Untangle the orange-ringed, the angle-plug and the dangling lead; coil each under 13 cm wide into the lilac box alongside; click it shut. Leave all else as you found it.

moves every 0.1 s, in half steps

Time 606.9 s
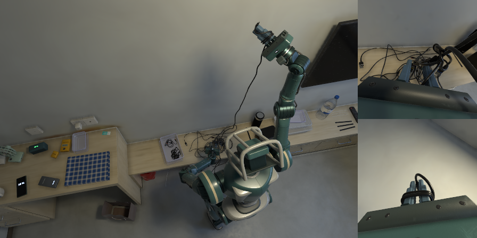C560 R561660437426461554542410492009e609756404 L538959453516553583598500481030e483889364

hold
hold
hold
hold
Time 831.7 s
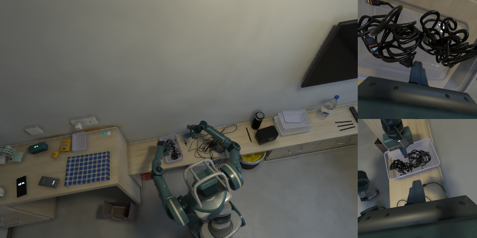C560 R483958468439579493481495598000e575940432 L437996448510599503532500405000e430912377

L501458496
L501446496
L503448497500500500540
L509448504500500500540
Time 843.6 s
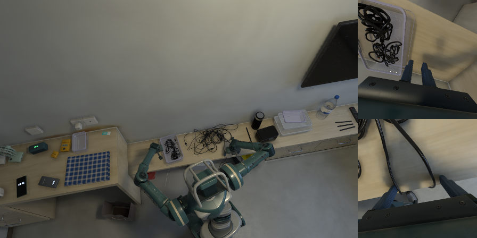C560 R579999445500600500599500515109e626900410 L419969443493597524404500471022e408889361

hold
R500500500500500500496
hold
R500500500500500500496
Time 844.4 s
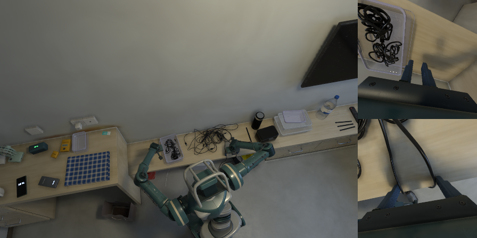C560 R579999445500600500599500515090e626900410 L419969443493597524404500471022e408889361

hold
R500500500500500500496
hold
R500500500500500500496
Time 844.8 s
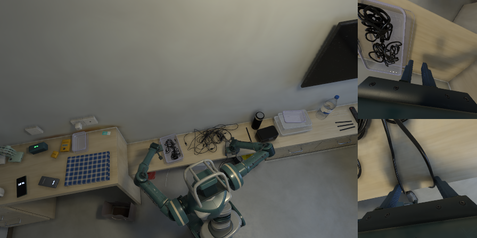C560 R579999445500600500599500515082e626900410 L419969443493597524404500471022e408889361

hold
R500500500500500500496
hold
R500500500500500500496
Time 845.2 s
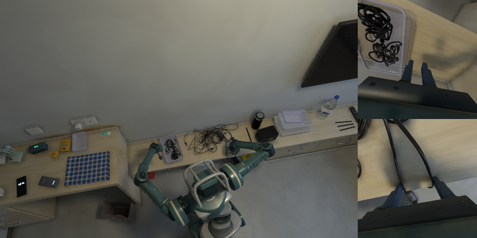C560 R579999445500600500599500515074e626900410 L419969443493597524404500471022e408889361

hold
R500500500500500500496
hold
R500500500500500500496
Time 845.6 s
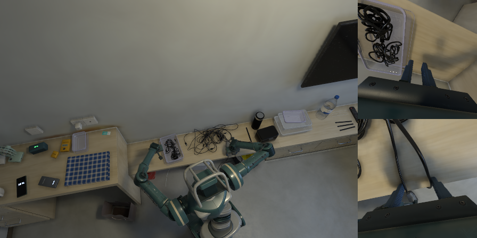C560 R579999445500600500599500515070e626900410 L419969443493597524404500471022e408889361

hold
R500500500500500500496
hold
R500500500500500500496
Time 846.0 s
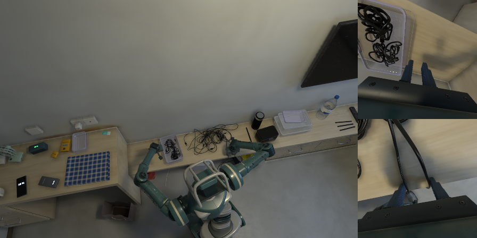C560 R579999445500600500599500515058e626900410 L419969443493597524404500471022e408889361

hold
R500500500500500500496
hold
R500500502500500500496
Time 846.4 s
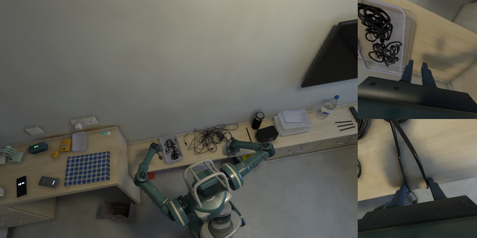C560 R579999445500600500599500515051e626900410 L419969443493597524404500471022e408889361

hold
R500500500500500500496
hold
R500500500500500500496
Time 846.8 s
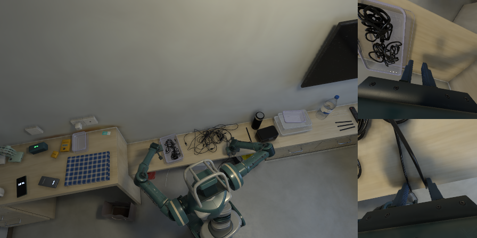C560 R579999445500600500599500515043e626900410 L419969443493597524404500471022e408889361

hold
R500500500500500500496
hold
R500500500500500500496
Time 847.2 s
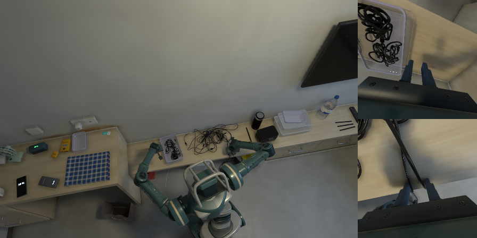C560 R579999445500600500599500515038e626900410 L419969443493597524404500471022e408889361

hold
R500500500500500500496
hold
R500500500500500500496
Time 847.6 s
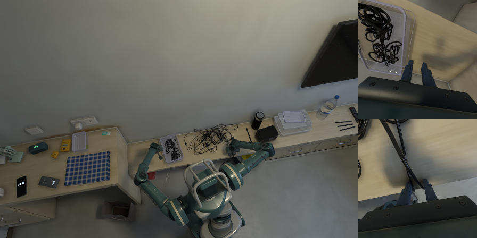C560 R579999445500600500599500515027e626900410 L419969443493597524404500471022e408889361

hold
R500500500500500500496
hold
R500500500500500500496
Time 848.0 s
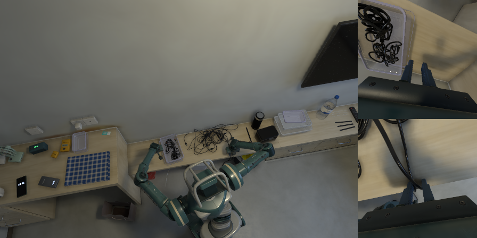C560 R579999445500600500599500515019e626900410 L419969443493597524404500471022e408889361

hold
R500500500500500500496
hold
R500500500500500500496
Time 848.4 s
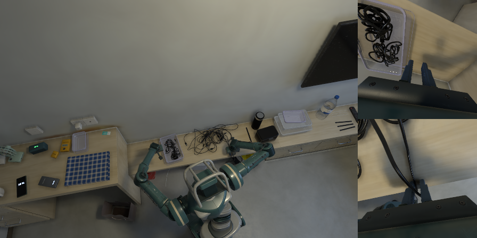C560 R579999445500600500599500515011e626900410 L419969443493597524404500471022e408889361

hold
R500500500500500500497
hold
R500500500500500500497
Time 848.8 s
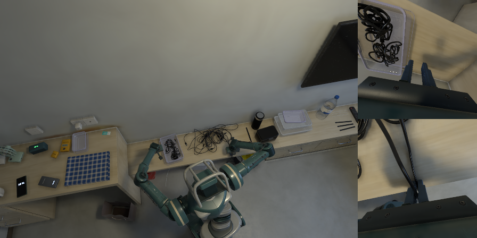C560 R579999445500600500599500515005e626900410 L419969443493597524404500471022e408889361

hold
hold
hold
R501472504
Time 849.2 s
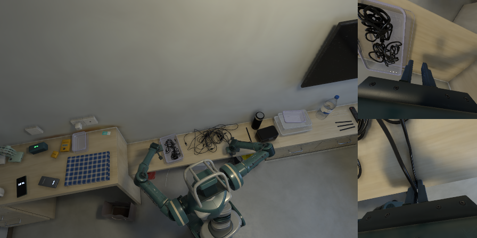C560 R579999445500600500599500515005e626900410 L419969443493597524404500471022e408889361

R502442507
R503426511
R504430515
R507436532502500500500
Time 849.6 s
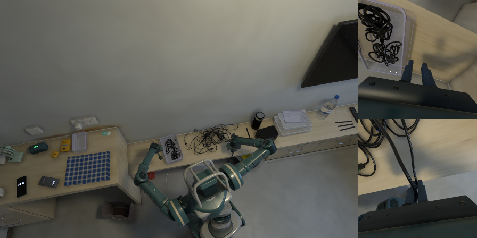C560 R580986448500600500599500515005e625886411 L419969443493597524404500471022e408889361

R507440549506500501500
R508444568508500502500
R508448578508500502500
R509450582508500502500
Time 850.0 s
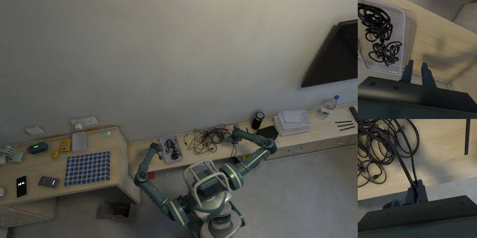C560 R581975462499600505599500515005e625883410 L419969443493597524404500471022e408889361

R509454582510500502500
R509466582510500500500e504552509
R508484578510500500500e506602508
R512506571510500500500e499642504
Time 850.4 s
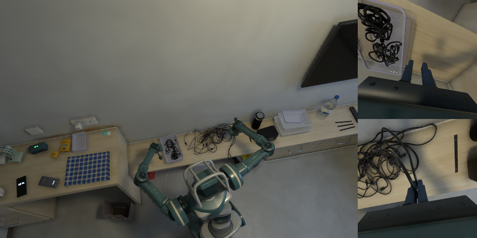C560 R583969478498599511599500516005e626896411 L419969443493597524404500471022e408889361

R510522568510500500500e482640508
R508530568508500500500e467606519
R504532567508500500500e461574524
R505534563510500500500
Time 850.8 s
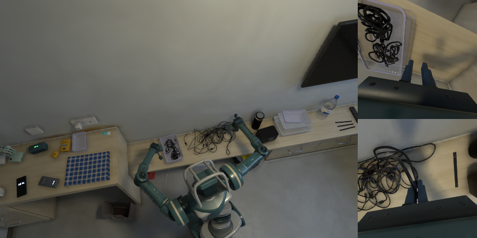C560 R585975492497599516599500516005e620919414 L419969443493597524404500471022e408889361

R507536557510500500500
R508536545
R505540532504500499500
R504544519
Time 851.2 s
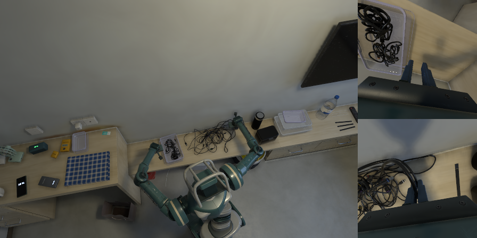C560 R587983500497598520599500516005e614927418 L419969443493597524404500471022e408889361

R502546509502500500500
R503546505
R503548503
R503548503
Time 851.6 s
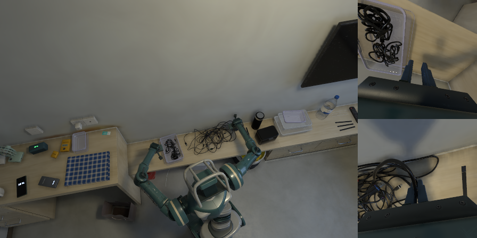C560 R587993502497598520599500516005e611931418 L419969443493597524404500471022e408889361

R501546502
R501530502
hold
hold
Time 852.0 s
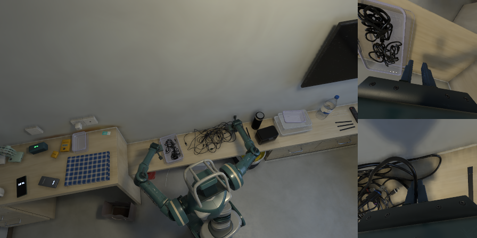C560 R588998502497598521599500516005e609934419 L419969443493597524404500471022e408889361

hold
hold
hold
hold
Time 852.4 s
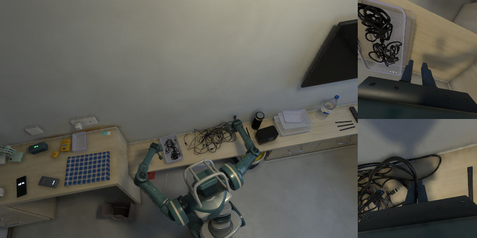C560 R588998502497598521599500516005e609934419 L419969443493597524404500471022e408889361

hold
R500500500500500500530
hold
hold
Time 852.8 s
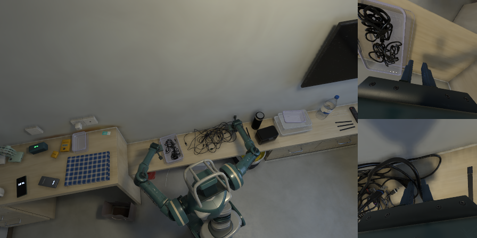C560 R588998502497598520599500516024e609934419 L419969443493597524404500471022e408889361

hold
hold
hold
R498498500
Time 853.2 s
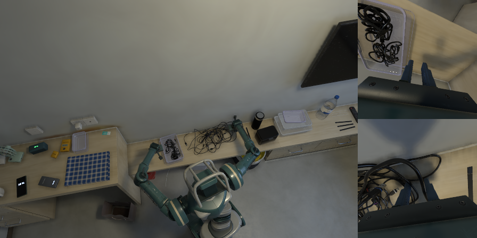C560 R588998502497598521599500516035e609934419 L419969443493597524404500471022e408889361

R499482498
R501464494
R502452492
R502452492
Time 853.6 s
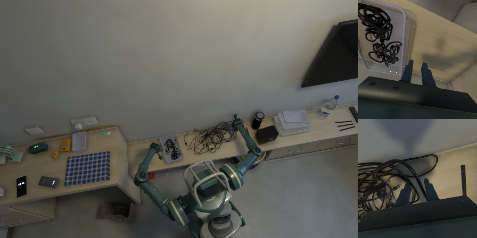C560 R588990501497598521599500516035e612931418 L419969443493597524404500471022e408889361

R500450492
R500450490
R495448486500496500500
R488444483500492500500
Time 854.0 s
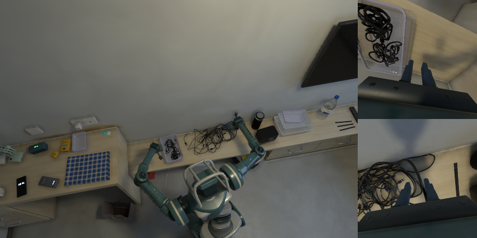C560 R587981499496598521599500517035e616926417 L419969443493597524404500471022e408889361

R481438477500488500500
R474434471500484500500
R473430469498482500500
R472434471498482500500
